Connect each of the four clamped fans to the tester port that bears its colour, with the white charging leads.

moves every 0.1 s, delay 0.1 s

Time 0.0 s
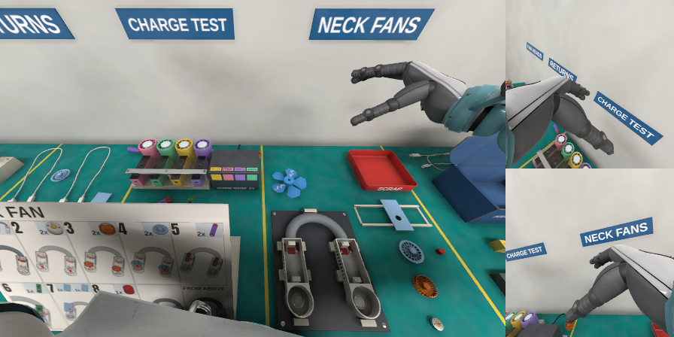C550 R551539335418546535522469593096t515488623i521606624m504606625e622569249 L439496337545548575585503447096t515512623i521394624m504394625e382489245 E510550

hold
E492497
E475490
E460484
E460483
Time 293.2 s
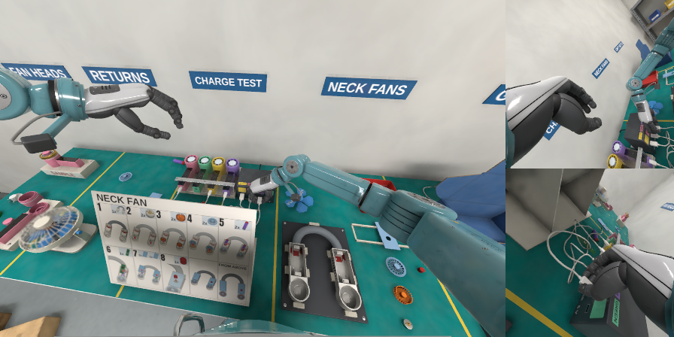C546 R506637345498600503400498509012t517533624i522560625m504559625e580577296 L454550334541587529430550450021t515471624i521435626m504435625e369533257 E500546

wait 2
R501501504
hold
Rt500521492i498487495m500495498
R501501506501500499500t502531485i498480491m500491496
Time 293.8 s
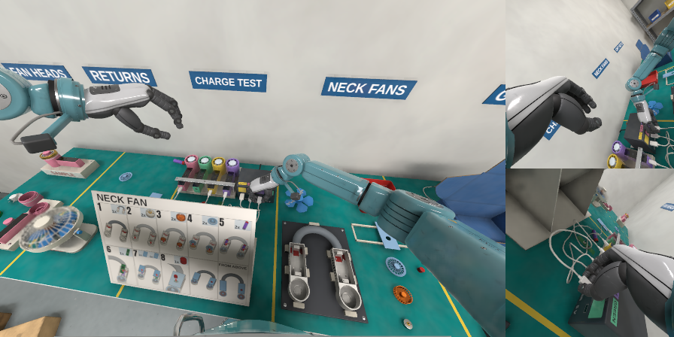C546 R506637346498600503400497509012t517533624i521560625m504559625e580577296 L454550334541586529430550450021t515471624i521435626m504435625e369533257 E500546

R502501507501499498500t502533485i498479491
R502502508502498498500t502533484i500478490m500490495
R503502509t501532485
R503502508501500499500
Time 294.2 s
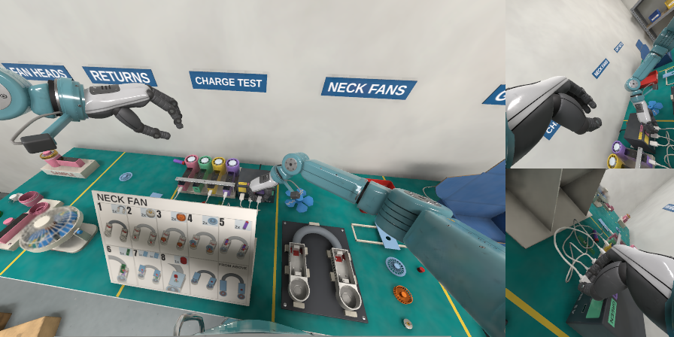C546 R506637348499600504400499506011t521533624i528559624m504559625e579576297 L454550334541586529430550450021t515471624i521435626m504435625e369533257 E500546

hold
hold
hold
Rt498535483m501490496
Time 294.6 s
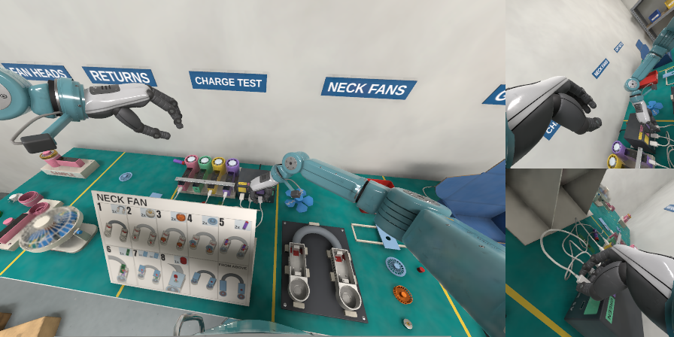C546 R506637348499600504400499506011t520532624i530557624m504559624e579576297 L454550334541586529430550450021t515471624i521435626m504435625e369533257 E500546

hold
hold
R500502502t497529488i490484493m500492497
R499501501t496525490i490486494m499494498
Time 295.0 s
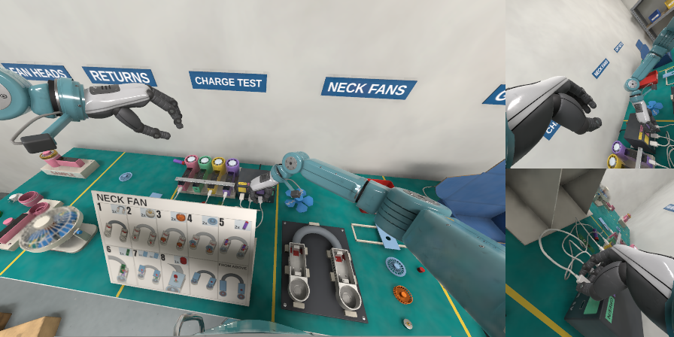C546 R506637348499600504400499506011t520532624i530557624m505559625e579576297 L454550334541586529430550450021t515471624i521435626m504435625e369533257 E500546

R498501499t495521492i491488495m499495498
R499501499t496518493i496490496m500496499
R499501500t496517494i499491497
Rt497515495i500492498
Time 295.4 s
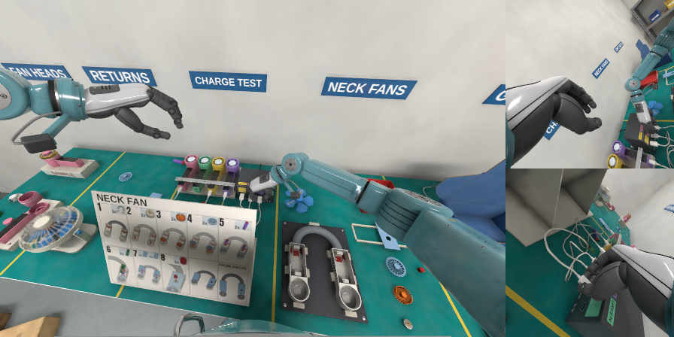C546 R506637347499600505400499506012t518533624i520559624m504559625e579576296 L454550334541587529430550450021t515471624i521435626m504435625e369533257 E500546

hold
Rt496514496m500497499
Rt496513496i500493497
Rt498506499i500497499m500499500
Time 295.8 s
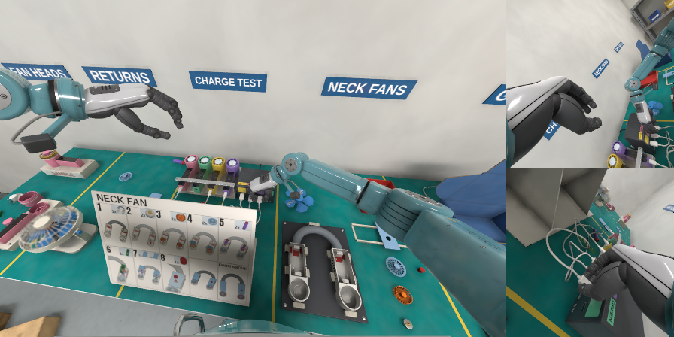C546 R506637347499600505400499506012t517532624i521559625m504559625e579576296 L454550334541586529430550450021t515471624i521435626m504435625e369533257 E500546

Rt501500500i500501500m500501500
Rt501499500
Rt500499499i500502500m500503500
Rt499499499i500503500m500504500
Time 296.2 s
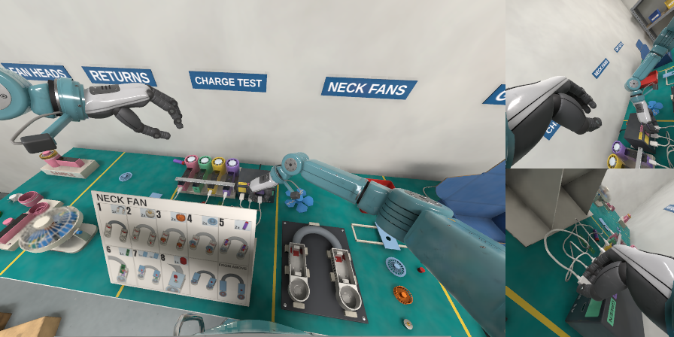C546 R506637347499600505400499506016t518530625i521561625m504559625e579576296 L454550334541587529430550450021t515471624i521435626m504435625e369533257 E500546

Rt499498499i500504500m500505500
Rm500506501
Rm500507502
Rm500507502
